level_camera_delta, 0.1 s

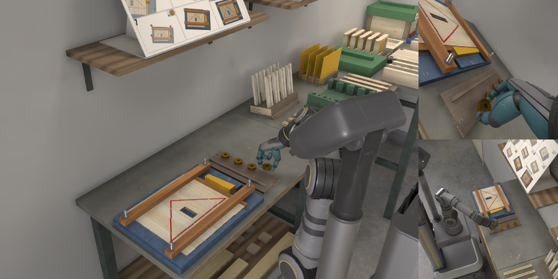R 180 757 1047, 0 100 0, -88 0 47, 12, tips 13 23 104, 12 57 105, 5 37 57. Base. Camera 807, 0 53 85, 100 1 0

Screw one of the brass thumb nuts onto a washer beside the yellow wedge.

R487454482500488500488t502519494i503481494m500500498
